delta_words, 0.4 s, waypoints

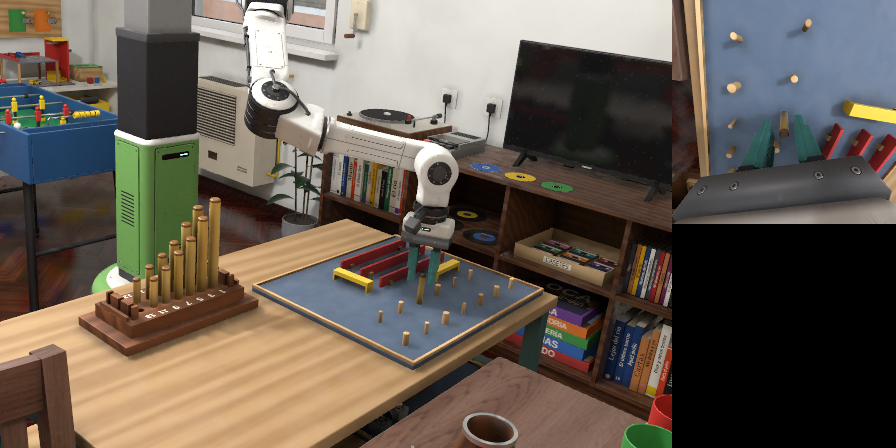R 223 584 1374, 0 100 0, -95 0 31, 30. Base. Camera 658, 3 33 94, 100 -8 0

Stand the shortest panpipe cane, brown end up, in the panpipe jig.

R down 3 cw 1 close 30 B500500500
